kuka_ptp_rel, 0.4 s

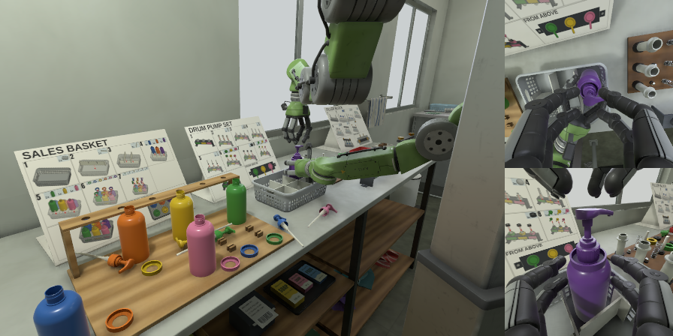R joints -44 -1 34 38 77 51 -1, 613 70 937, 97 -3 -24, -3 -100 0, 64, tips 18 -40 146, 18 40 147, -18 42 146, -18 -42 147. L joints -13 28 44 32 131 133 -106, 621 74 1045, -1 0 -100, 35 -94 0, 26, tips 18 21 147, 18 -21 146, -18 -21 146, -18 21 146. Torso joints 835. Base. Camera -374 493 1276, 92 -22 -31, -23 -97 0

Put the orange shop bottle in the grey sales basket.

R: PTP_REL {A1 -1.92, A2 -4.51, A3 3.22, A4 2.67, A5 1.21, A6 2.23, A7 -2.49}
R: GRIP(68.9)
R: SET_thumb({thumb_x 0.0, thumb_y 0.7, thumb_z 1.0})
R: SET_index({index_x 0.0, index_y -0.9, index_z 0.0})
R: SET_middle({middle_x 0.0, middle_y -1.3, middle_z 0.1})
R: SET_ring({ring_x 0.0, ring_y 1.1, ring_z 0.0})
L: PTP_REL {A1 1.41, A2 -4.98, A3 3.43, A4 5.05, A5 -0.01, A6 -1.36, A7 0.92}
L: GRIP(26.1)
